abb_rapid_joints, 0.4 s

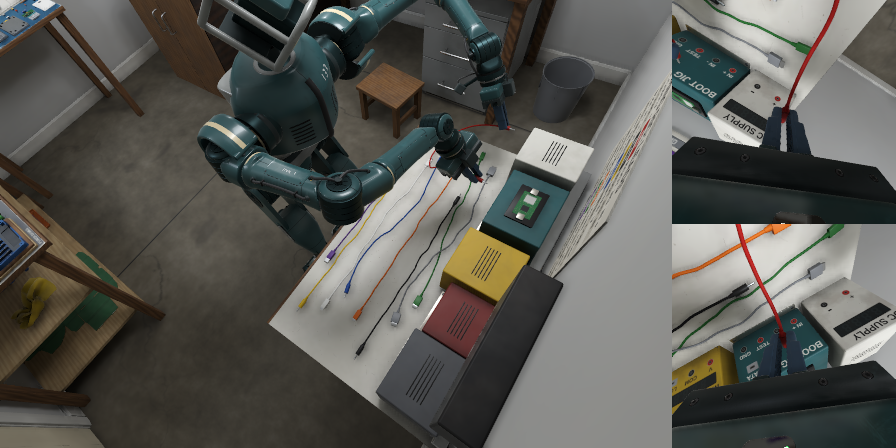R joints 96 -2 -101 84 -113 65 -76, 507 140 120, 48 23 -85, 9 95 31, 9. L joints 113 77 -118 114 -98 50 -127, 493 327 129, 51 -20 -83, -14 94 -31, 9. Torso joints 344. Base. Camera 671 -477 982, -40 31 -86, 80 59 -15
T_ROB_R: MoveAbsJ [96.4,-1.8,-101.3,84.0,-112.8,64.9,-75.9], vmax, fine, tool0;
T_ROB_R: g_MoveTo 8.9;
T_ROB_L: MoveAbsJ [112.6,76.9,-118.5,114.2,-98.5,50.1,-126.7], vmax, fine, tool0;
T_ROB_L: g_MoveTo 8.9;
Set_torso [343.6];
Set_base [0.0,0.0,0.0];

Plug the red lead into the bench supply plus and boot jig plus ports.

T_ROB_R: MoveAbsJ [93.9,-2.0,-101.7,79.7,-112.2,58.9,-85.3], vmax, fine, tool0;
T_ROB_R: g_MoveTo 0.0;
T_ROB_L: MoveAbsJ [113.7,74.3,-123.0,107.5,-88.3,44.4,-142.8], vmax, fine, tool0;
T_ROB_L: g_MoveTo 0.3;
